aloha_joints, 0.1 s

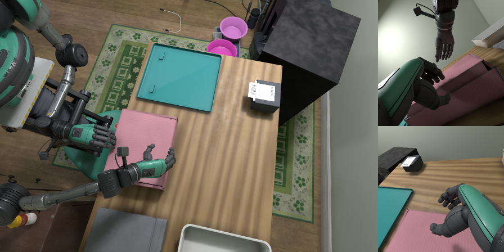R joints 31 33 -27 94 62 -54 42, 560 -98 977, -5 73 -68, 99 -2 -10, 51, tips 15 13 125, 21 80 126, 4 78 126, -12 77 121, -27 70 109. L joints 14 4 -79 103 -65 -86 77, 351 -121 932, 66 2 -75, -75 -2 -66, 35, tips 15 -22 124, 21 -72 125, 4 -72 125, -12 -73 121, -28 -74 109. Torso joints 334. Base. Camera 679 -238 1703, -5 32 -95, 98 21 2
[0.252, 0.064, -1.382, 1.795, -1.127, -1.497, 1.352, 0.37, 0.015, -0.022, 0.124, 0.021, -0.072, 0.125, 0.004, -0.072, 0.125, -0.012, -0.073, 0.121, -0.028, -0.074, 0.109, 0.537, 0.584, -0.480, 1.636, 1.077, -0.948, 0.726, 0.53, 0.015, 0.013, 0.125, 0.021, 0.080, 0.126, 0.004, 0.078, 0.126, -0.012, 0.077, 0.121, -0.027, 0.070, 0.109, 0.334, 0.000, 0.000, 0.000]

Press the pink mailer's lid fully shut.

[0.242, 0.062, -1.358, 1.780, -1.081, -1.476, 1.356, 0.37, 0.015, -0.022, 0.124, 0.021, -0.072, 0.125, 0.004, -0.073, 0.125, -0.013, -0.072, 0.122, -0.027, -0.075, 0.109, 0.543, 0.590, -0.475, 1.653, 1.077, -0.965, 0.741, 0.34, 0.015, 0.023, 0.125, 0.021, 0.069, 0.126, 0.004, 0.069, 0.126, -0.012, 0.069, 0.121, -0.027, 0.070, 0.109, 0.334, 0.000, 0.000, 0.000]
